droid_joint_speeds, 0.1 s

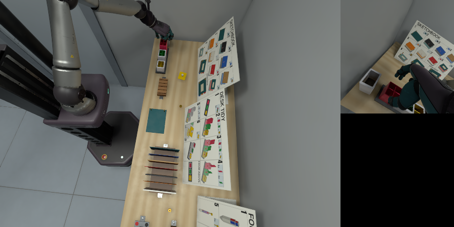R joints -79 47 -30 83 -16 31 81, 443 489 131, 1 15 -99, 100 -6 0, 56, tips 15 12 125, 24 83 126, 6 83 125, -10 41 65, -21 39 58. Torso joints 671. Base. Camera 481 -316 881, 1 36 -93, 100 1 1

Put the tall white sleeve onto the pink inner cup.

[0.13, 0.28, 0.15, -0.49, 0.12, -0.10, 0.02, 0.24, 0.000, 0.000, 0.000, 0.000, 0.000, 0.000, 0.000, 0.000, 0.000, 0.000, 0.000, 0.000, 0.000, 0.000, 0.000, 0.000, 0.000, 0.000, 0.00]
